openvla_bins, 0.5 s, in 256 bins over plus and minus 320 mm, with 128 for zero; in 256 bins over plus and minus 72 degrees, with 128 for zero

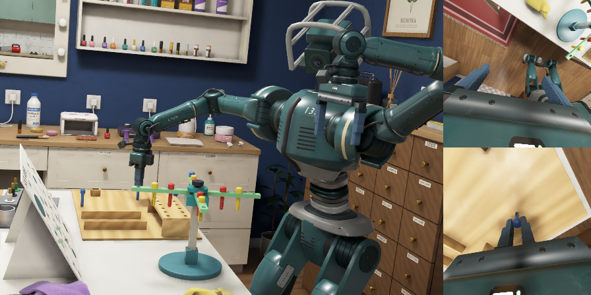R -299 132 2146, -10 98 17, 21 -14 97, 16. L 265 -29 1369, -10 98 17, -54 -20 82, 110. Base. Camera 603, 10 -98 -17

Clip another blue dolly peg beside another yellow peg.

130 117 125 128 128 128 0 128 128 128 128 128 128 255 128 128 128
